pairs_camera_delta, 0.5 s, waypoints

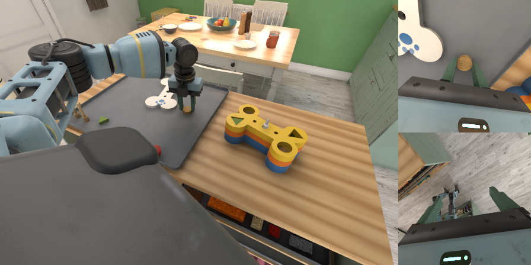R 454 263 70, 0 69 72, 70 51 -50, 110. L -46 -96 700, 1 70 72, 97 17 -18, 35. Base. Head 46 46. Camera 464, 0 -70 -72

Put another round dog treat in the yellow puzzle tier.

R: position x=+0 y=+0 z=+0 | L: position x=+167 y=-18 z=-110 rotation rx=+0.0 ry=-0.8 rz=-0.7 grip=-3
